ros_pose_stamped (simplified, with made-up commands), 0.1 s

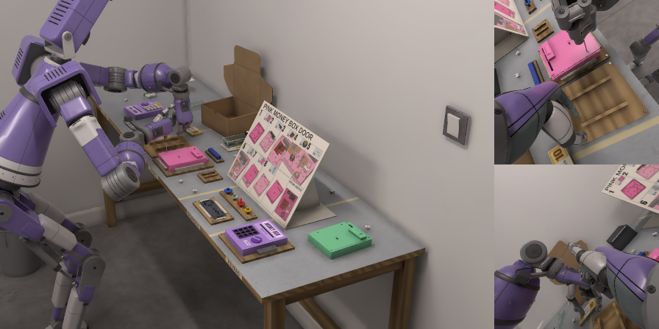R 460 10 160, 44 90 3, 89 -44 10, 0, tips 66 95 80, 23 44 59, 5 42 51, -12 41 47. L 531 81 68, -5 57 -82, -8 82 57, 18, tips 15 -24 124, 15 -70 125, 7 -43 74, -10 -40 66. Base. Camera -324 -2287 1122, 40 81 -44, 90 -44 0
right_pose: {position: {x: 0.4600, y: 0.0100, z: 0.1604}, orientation: {x: -0.573, y: -0.397, z: -0.627, w: 0.349}}
right_gripper: {position: 0.0000}
right_thumb: {thumb_x: 0.0659, thumb_y: 0.0946, thumb_z: 0.0800}
right_index: {index_x: 0.0227, index_y: 0.0437, index_z: 0.0589}
right_middle: {middle_x: 0.0055, middle_y: 0.0422, middle_z: 0.0505}
right_ring: {ring_x: -0.0125, ring_y: 0.0415, ring_z: 0.0475}
left_pose: {position: {x: 0.5305, y: 0.0812, z: 0.0681}, orientation: {x: 0.045, y: -0.953, z: -0.301, w: 0.012}}
left_gripper: {position: 0.0177}
left_thumb: {thumb_x: 0.0148, thumb_y: -0.0238, thumb_z: 0.1242}
left_index: {index_x: 0.0154, index_y: -0.0696, index_z: 0.1254}
left_middle: {middle_x: 0.0065, middle_y: -0.0433, middle_z: 0.0743}
left_ring: {ring_x: -0.0099, ring_y: -0.0399, ring_z: 0.0662}
base: {forward: 0.0000, left: 0.0000, turn_left: 0.000}

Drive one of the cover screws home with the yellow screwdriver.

right_pose: {position: {x: 0.4607, y: 0.0107, z: 0.1586}, orientation: {x: -0.577, y: -0.385, z: -0.630, w: 0.350}}
right_thumb: {thumb_x: 0.0647, thumb_y: 0.0954, thumb_z: 0.0799}
right_index: {index_x: 0.0232, index_y: 0.0479, index_z: 0.0563}
right_middle: {middle_x: 0.0051, middle_y: 0.0466, middle_z: 0.0522}
right_ring: {ring_x: -0.0126, ring_y: 0.0441, ring_z: 0.0467}
left_pose: {position: {x: 0.5306, y: 0.0813, z: 0.0682}, orientation: {x: 0.044, y: -0.953, z: -0.301, w: 0.013}}
left_gripper: {position: 0.0180}
left_thumb: {thumb_x: 0.0147, thumb_y: -0.0237, thumb_z: 0.1242}
left_index: {index_x: 0.0154, index_y: -0.0687, index_z: 0.1254}
left_middle: {middle_x: 0.0065, middle_y: -0.0434, middle_z: 0.0745}
left_ring: {ring_x: -0.0099, ring_y: -0.0400, ring_z: 0.0655}
base: {forward: 0.0002, left: -0.0001, turn_left: 0.000}
